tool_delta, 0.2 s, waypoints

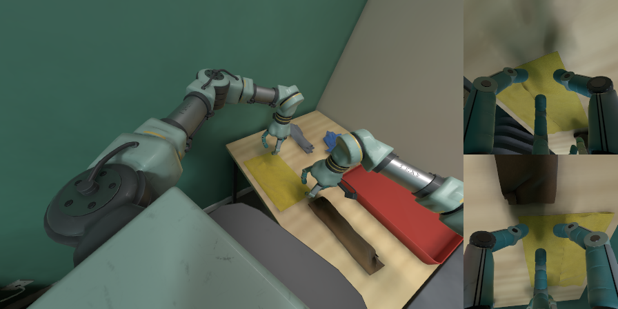R 297 533 276, -10 100 2, -99 -10 7, 39, tips 0 -28 147, 24 14 146, -24 14 147. L 188 534 479, -6 100 -8, 86 9 50, 40, tips 0 28 146, 24 -14 147, -24 -14 146. Base. Camera 590, 0 77 64, 100 0 0

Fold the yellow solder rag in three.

R497496502503500514501t500500500i500500500m500500500 L500505502497500478501t500500500i500500500m500500500 B500500500
